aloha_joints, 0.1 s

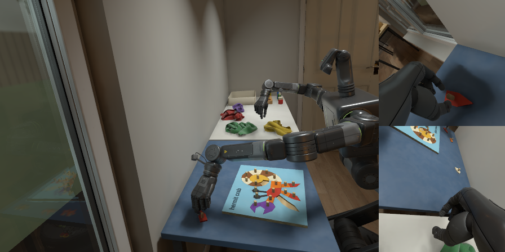R joints 117 89 -96 98 122 -78 -54, 419 -421 154, 0 0 -100, 46 89 0, 12, tips 15 28 124, 15 66 126, 6 43 74, -10 40 66, -22 40 59. L joints 105 42 -110 58 64 -74 88, 667 468 45, 0 1 -100, -42 -91 -1, 12, tips 15 -28 124, 15 -66 125, 6 -44 74, -10 -40 66, -21 -39 59. Torso joints 174. Base. Camera 441 1207 639, 29 -91 -30, -96 -27 -11
[1.834, 0.737, -1.923, 1.010, 1.115, -1.285, 1.545, 0.13, 0.015, -0.028, 0.124, 0.015, -0.066, 0.125, 0.006, -0.044, 0.074, -0.010, -0.040, 0.066, -0.021, -0.039, 0.059, 2.041, 1.549, -1.667, 1.712, 2.123, -1.366, -0.934, 0.12, 0.015, 0.028, 0.124, 0.015, 0.066, 0.126, 0.006, 0.043, 0.074, -0.010, 0.040, 0.066, -0.022, 0.040, 0.059, 0.174, 0.000, 0.000, 0.000]

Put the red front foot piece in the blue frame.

[1.818, 0.739, -1.919, 1.006, 1.114, -1.271, 1.550, 0.12, 0.015, -0.028, 0.124, 0.015, -0.066, 0.125, 0.006, -0.044, 0.075, -0.010, -0.040, 0.066, -0.021, -0.039, 0.059, 2.041, 1.549, -1.667, 1.712, 2.123, -1.366, -0.934, 0.12, 0.015, 0.027, 0.124, 0.015, 0.066, 0.125, 0.006, 0.043, 0.074, -0.010, 0.040, 0.066, -0.021, 0.040, 0.059, 0.174, 0.000, 0.000, 0.000]
